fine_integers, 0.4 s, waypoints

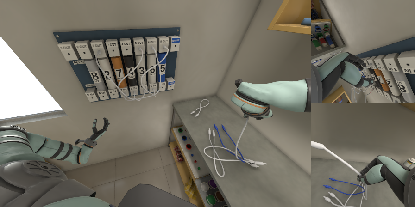R 481 -226 1180, 47 3 -88, 8 -100 0, 0, tips 10 34 104, 15 39 104, 6 38 53. L 348 480 1018, 61 16 78, -76 41 51, 37, tips 13 -15 105, 18 -64 105, 3 -64 106. Base. Head 20 40. Camera 86 30 1503, 70 26 -66, 34 -94 -1
48141,-22636,117954,-30317,-1174,-7522,0,1035,3417,10419,1489,3884,10417,552,3820,5254,34775,48034,101823,2463,6778,11500,3651,1281,-1478,10480,1794,-6387,10535,327,-6392,10577,0,0,0,3471,6991

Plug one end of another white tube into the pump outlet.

47873,-20050,121901,-30276,-1170,-7628,0,1597,6163,9137,2026,1422,8889,554,3822,5244,34762,48070,101804,2459,6777,11497,3699,1268,-1491,10480,1799,-6466,10491,323,-6401,10574,2,7,4,3466,6991
